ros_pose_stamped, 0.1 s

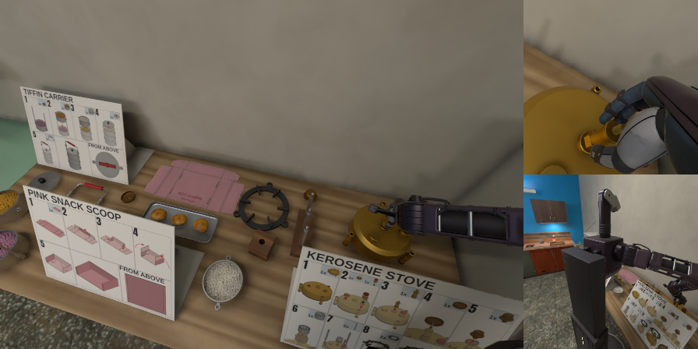R 425 -400 128, -1 1 -100, 78 -62 -1, 22, tips 12 22 104, 20 57 105, 5 57 105, -9 34 52, -18 33 48. Base. Camera 126 -10 757, 62 -5 -78, -8 -100 0
pose: {position: {x: 0.4245, y: -0.3998, z: 0.1283}, orientation: {x: -0.900, y: -0.436, z: 0.002, w: 0.005}}
gripper: {position: 0.0219}
thumb: {thumb_x: 0.0121, thumb_y: 0.0222, thumb_z: 0.1040}
index: {index_x: 0.0204, index_y: 0.0567, index_z: 0.1049}
middle: {middle_x: 0.0049, middle_y: 0.0568, middle_z: 0.1050}
ring: {ring_x: -0.0087, ring_y: 0.0343, ring_z: 0.0524}
little: {little_x: -0.0182, little_y: 0.0333, little_z: 0.0479}
base: {forward: 0.0000, left: 0.0000, turn_left: 0.000}

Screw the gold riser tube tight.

pose: {position: {x: 0.4255, y: -0.4010, z: 0.1291}, orientation: {x: -0.771, y: -0.637, z: -0.003, w: 0.004}}
gripper: {position: 0.0227}
thumb: {thumb_x: 0.0122, thumb_y: 0.0225, thumb_z: 0.1041}
index: {index_x: 0.0204, index_y: 0.0572, index_z: 0.1049}
middle: {middle_x: 0.0049, middle_y: 0.0567, middle_z: 0.1050}
ring: {ring_x: -0.0088, ring_y: 0.0340, ring_z: 0.0537}
little: {little_x: -0.0178, little_y: 0.0334, little_z: 0.0483}
